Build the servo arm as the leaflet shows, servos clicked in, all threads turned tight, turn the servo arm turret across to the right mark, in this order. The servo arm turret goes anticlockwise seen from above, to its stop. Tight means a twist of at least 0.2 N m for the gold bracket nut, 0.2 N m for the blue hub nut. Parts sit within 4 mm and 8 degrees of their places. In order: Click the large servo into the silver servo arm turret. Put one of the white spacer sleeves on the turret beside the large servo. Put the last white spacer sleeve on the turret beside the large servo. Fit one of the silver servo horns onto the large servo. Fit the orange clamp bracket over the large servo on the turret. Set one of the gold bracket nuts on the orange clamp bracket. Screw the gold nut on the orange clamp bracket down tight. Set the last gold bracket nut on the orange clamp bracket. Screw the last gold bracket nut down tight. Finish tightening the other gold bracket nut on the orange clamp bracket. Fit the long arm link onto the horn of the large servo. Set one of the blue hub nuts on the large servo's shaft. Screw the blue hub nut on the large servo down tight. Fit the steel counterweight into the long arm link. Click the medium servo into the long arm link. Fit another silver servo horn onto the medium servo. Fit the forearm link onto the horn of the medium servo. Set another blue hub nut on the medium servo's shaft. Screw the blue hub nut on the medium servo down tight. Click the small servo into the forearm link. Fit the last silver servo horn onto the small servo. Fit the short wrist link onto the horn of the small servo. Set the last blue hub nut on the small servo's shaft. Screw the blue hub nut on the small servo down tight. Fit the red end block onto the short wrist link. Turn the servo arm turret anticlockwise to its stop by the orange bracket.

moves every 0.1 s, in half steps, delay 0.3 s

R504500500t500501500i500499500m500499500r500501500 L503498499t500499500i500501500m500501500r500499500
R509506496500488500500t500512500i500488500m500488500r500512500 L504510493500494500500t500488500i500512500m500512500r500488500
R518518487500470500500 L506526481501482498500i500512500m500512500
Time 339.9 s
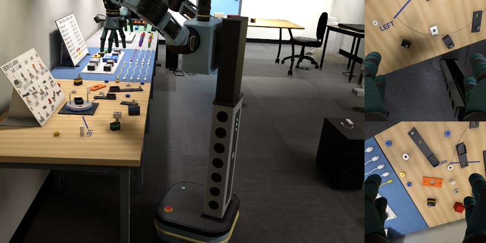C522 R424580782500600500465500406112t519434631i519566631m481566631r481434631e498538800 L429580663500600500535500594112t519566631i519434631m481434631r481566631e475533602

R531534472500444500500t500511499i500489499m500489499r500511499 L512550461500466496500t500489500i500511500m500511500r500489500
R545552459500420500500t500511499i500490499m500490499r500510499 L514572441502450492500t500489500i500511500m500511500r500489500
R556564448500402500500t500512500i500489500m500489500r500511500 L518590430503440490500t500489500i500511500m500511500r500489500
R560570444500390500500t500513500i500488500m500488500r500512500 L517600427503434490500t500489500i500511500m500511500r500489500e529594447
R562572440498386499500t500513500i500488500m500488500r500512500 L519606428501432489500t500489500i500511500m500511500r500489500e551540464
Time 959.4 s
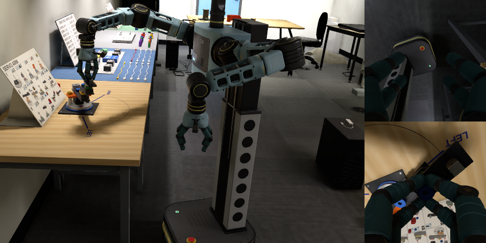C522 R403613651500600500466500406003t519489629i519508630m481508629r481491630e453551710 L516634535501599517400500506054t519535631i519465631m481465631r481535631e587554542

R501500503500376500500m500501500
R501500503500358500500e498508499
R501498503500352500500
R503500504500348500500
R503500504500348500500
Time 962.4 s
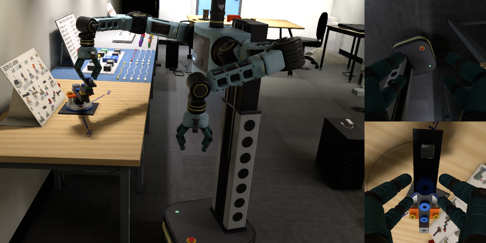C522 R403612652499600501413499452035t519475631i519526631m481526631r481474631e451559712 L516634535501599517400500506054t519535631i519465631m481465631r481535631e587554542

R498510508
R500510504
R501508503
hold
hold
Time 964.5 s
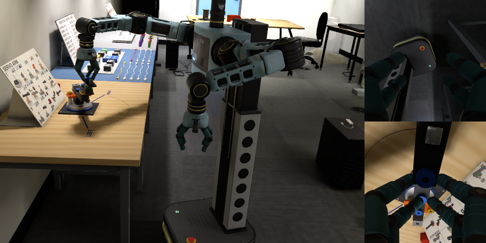C522 R400613655495600507418500443025t519480631i519522631m481510631r481490631e451559712 L516634535501599517400500506054t519535631i519465631m481465631r481535631e587554542

Rt500522490i500468485m500471481r500529481
Rt500528485i500461476m500464471r500536471
R504500502499504502500t500526486m500465472r500535472
R504500502499510502500t500525487
R504500505500518500500
R506500506500526500500
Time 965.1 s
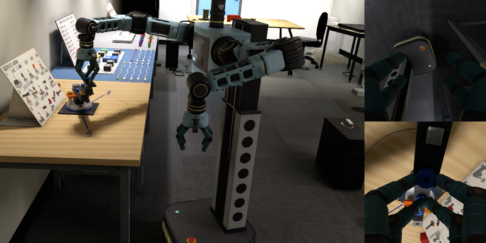C522 R400613655495600507418500443019t519484630i519519630m481505630r481495630e451559712 L516634535501599517400500506054t519535631i519465631m481465631r481535631e587554542

R506500506500536500500
R509500505500544500500
R509500505498548499500
R509500505498548499500
R506500506500534500500
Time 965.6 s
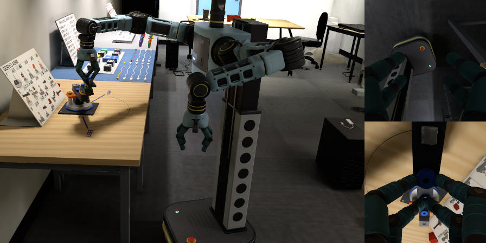C522 R401613655495600507412500452018t519484630i519519630m481505630r481495630e451559712 L516634535501599517400500506054t519535631i519465631m481465631r481535631e587554542

R505498503500520500500
hold
hold
hold
R504498502t500519492i500470485m500473481r500527481
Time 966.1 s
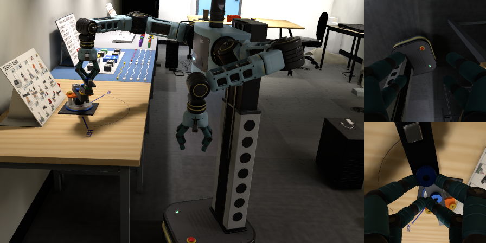C522 R402613656498600508402500479017t518485629i519518630m481505630r481495630e451559712 L516633535501599517400500506054t519535631i519465631m481465631r481535631e587554542

R503498504t500506498i500489496m500490495r500510495
R502498501t500499500i500501500m500501500r500499500
R501498498t500497500i500503500m500503500r500497500
R502496496t500495500i500504500m500505500r500495500
R502496496500496500500t500489500i500510500m500517500r500483500
R499496497500484500500t501489501i500510501r500483501
R496498500500468500500t501496501i500505501m500513501
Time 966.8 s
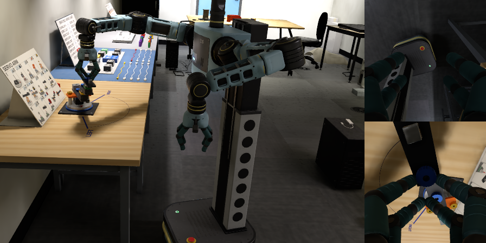C522 R402613656498600508402500481021t518483630i519520630m481507630r481493630e451559712 L516634535501599517400500506054t519535631i519465631m481465631r481535631e587554542

R494500499500448500500i500498500
R492500498500436500500t500503500i500496500
R492500498500434500500
R494500499499442502500t500501500m500501500r500499500
R497500501499462502500
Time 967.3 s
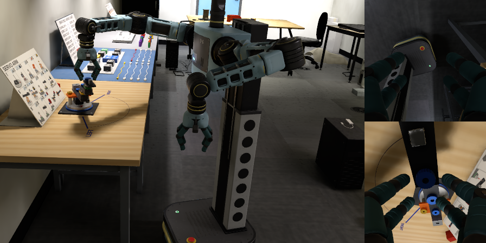C522 R401613655497600508404500471041t519473631i519529631m481523631r481477631e451559711 L516634535501599517400500506054t519535631i519465631m481465631r481535631e587554542

hold
R501500503500494500500
hold
hold
hold
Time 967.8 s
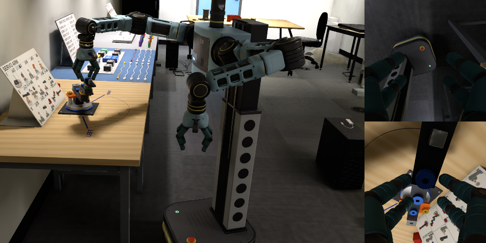C522 R400613654494600506422499437035t519475631i519526631m481525631r481475631e451560711 L516634535501599517400500506054t519535631i519465631m481465631r481535631e587554542

Rt500505500i500496500m500494500r500505500
hold
Rt500505500i500496500m500494500r500505500
Rt500505500i500496500m500494500r500505500
Rt500505500i500496500m500494500r500505500
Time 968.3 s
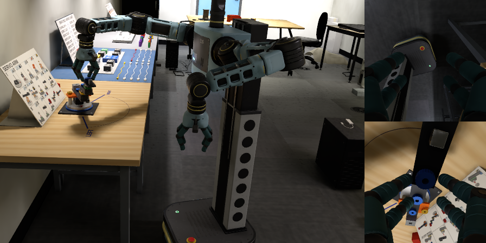C522 R400613654494600506423500436030t519477631i519524631m481523631r481477631e451560711 L516634535501599517400500506054t519535631i519465631m481465631r481535631e587554542

Rt500499500i500496500m500494500r500505500
Rt500499500i500501500m500494500r500505500
Rm500494500r500505500
R501500503i500501500m500494500r500505500
Rm500494500r500505500
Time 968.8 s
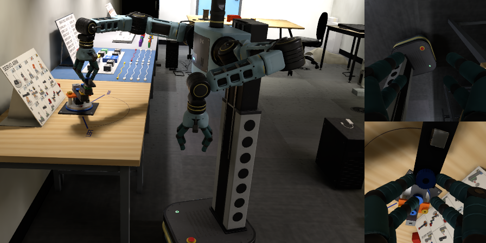C522 R400613654494600506423500436024t519480631i519520631m481514631r481484631e451560711 L516634535501599517400500506054t519535631i519465631m481465631r481535631e587554542

Rm500494500r500505500
Rr500505500
Rr500505500
Rt500506498i500491497m500491495r500508496
Rt500517493i500475489m500476485r500522486
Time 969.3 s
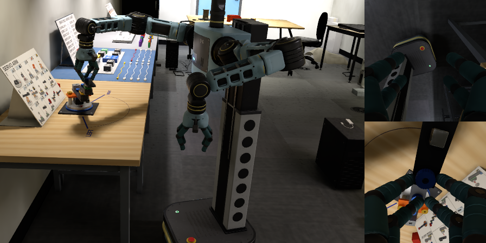C522 R400613654494600506423500436026t519480631i519522631m481506632r481491631e451560711 L516634535501599517400500506054t519535631i519465631m481465631r481535631e587554542

Rt500525488i500463480m500465473r500534475
Rt500527486i500462477m500464470r500536472
R502498501500504500500i500462477
R504500502500508500500
R504500502501514498500t500522489i500465480m500467474r500532476
R505500503501518498500t500525488i500462477m500464471r500535473
R505500503500522500500
R505498503500520500500t500521491i500466482m500469477r500531478
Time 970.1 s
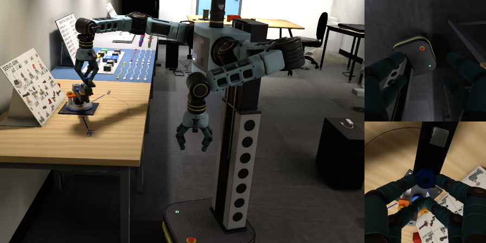C522 R399613654494600506422500437019t519483630i519519630m481503630r481494630e451560711 L516634535501599517400500506054t519535631i519465631m481465631r481535631e587554542

R504498505500514500500t500521490i500466481m500468476r500531477
hold
Rt500524488i500463477m500465471r500534473
Ri500462477r500535473
hold
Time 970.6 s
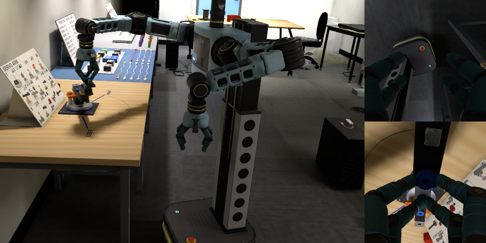C522 R400613655495600507415500448019t518484630i519519630m481503630r481494630e451560711 L516634535501599517400500506054t519535631i519465631m481465631r481535631e587554542

R503500504498504499500
R504500505498518499500
R506500506500532500500
R506498506500530500500
hold
R503498504
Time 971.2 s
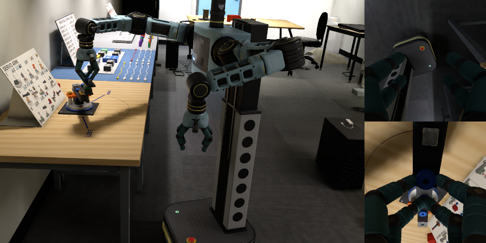C522 R400613655496600507412500453019t518484630i519518630m481503630r481494630e451560711 L516634535501599517400500506054t519535631i519465631m481465631r481535631e587554542

hold
R503500504500502500500
hold
Ri499462476r500535472
R503498504500506500500
R503498504500516500500
R504498505500520500500i499462476
Ri499462476
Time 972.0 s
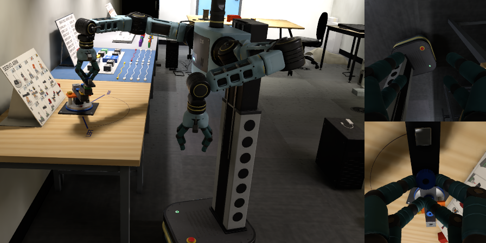C522 R401613655497600508407500462018t517484630i519518630m481503630r481494630e451560711 L516634535501599517400500506054t519535631i519465631m481465631r481535631e587554542

Rt502524488i498462476
Ri498462476
Ri498462476
Ri498462476
R503500504500504500500i498462476
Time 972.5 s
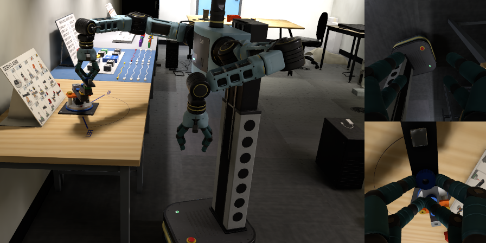C522 R401613655497600508405500470019t517483630i519518630m481503630r481494630e451560711 L516634535501599517400500506054t519535631i519465631m481465631r481535631e587554542

R503500504500512500500i498462476e501494494
R504500505500520500500i498462476
Ri498462476
Ri498461476
R502500505500508500500i498461476
Ri497461476
Ri497461476
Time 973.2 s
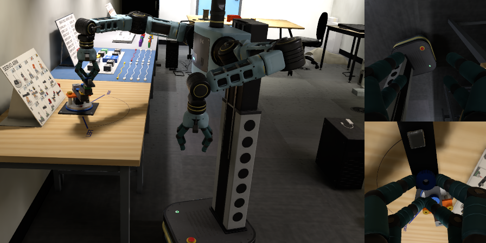C522 R401613655498600508403500475020t518483630i519519630m481503630r481494630e451559711 L516634534501599517400500506054t519535631i519465631m481465631r481535631e587554542

Ri497461475
Ri497461475
Ri497461475
Ri497461475
Ri497461475
Ri497461475
R502500508500506500500i497461475
R503500506500512500500i497461475
R503500506500516500500i497461475
Ri496461475
Rt501525487i500461477
